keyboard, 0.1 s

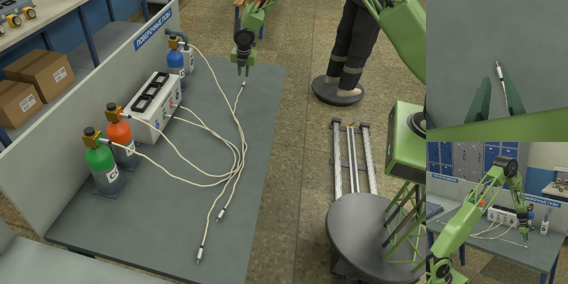R 146 738 1230, 8 97 23, 94 0 -33, 25. Base. Camera 797, 0 69 72, 100 0 0

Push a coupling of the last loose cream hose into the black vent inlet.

> d1 f1 e1
